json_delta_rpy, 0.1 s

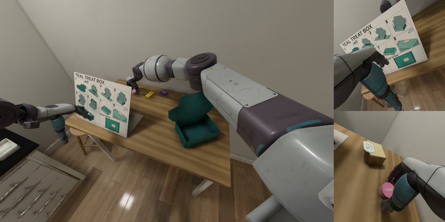R 1030 -95 29, 7 -1 -100, 90 43 5, 71, tips 22 13 153, 30 103 155, 6 105 154. L 657 228 157, 0 1 -100, -82 57 1, 119, tips 21 14 152, 29 -128 154, 6 -131 154. Base. Head -24 46. Camera 205 -33 585, 64 -28 -72, -40 -91 0

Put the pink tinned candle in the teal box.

{"right": {"grip": 0.53, "index": {"index_x": 0.0, "index_y": -1.5, "index_z": 0.0}, "middle": {"middle_x": 0.0, "middle_y": -1.5, "middle_z": 0.0}}}
